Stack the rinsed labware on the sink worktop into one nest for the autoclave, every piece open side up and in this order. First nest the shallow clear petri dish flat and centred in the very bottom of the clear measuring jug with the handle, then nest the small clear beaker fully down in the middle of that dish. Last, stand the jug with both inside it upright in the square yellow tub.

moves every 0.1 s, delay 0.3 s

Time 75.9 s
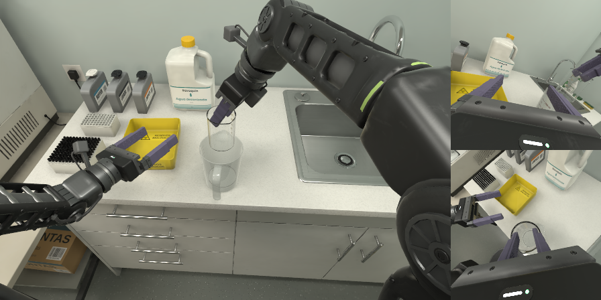C548 R495601366462588527557500582035e546543267 L454618372554507584583476449110e421547262

R501541499
R501543499
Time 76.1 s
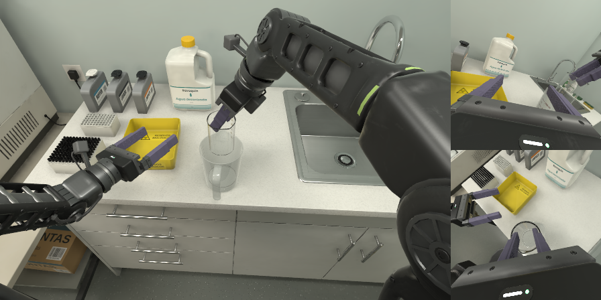C548 R495606366462588527557500582035e546543267 L454618372554507584583476449110e421547262

R501542498
R501537498
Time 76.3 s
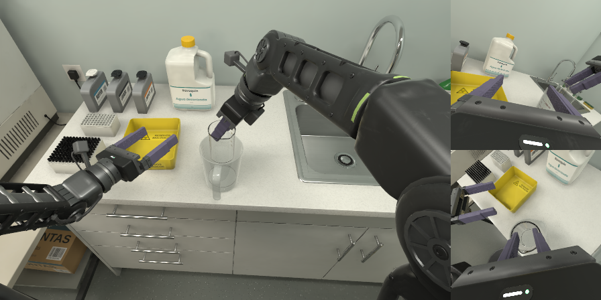C548 R495617367461588527557500582035e545543268 L454618372554507584583476449110e421547262

R502531499
R501523499
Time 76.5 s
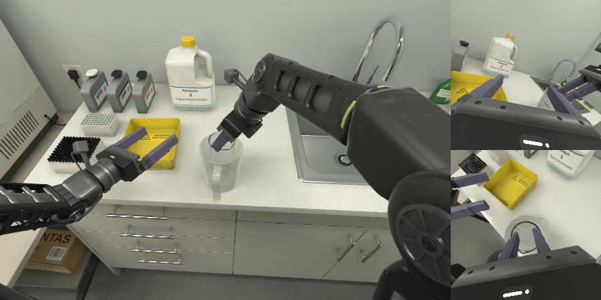C548 R495626367461588527557500582035e545544270 L454618372554507584583476449110e421547262

R501515498
R501508498
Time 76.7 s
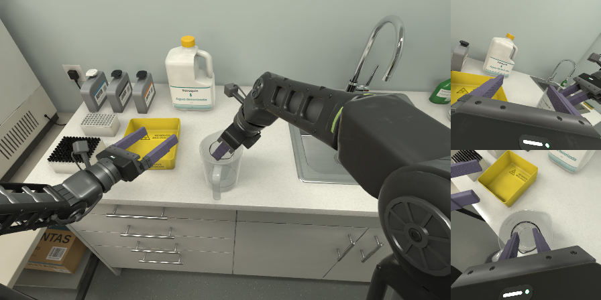C548 R496634367462588527557500582035e544545272 L454618372554507584583476449110e421547262

R501504499
R501502499
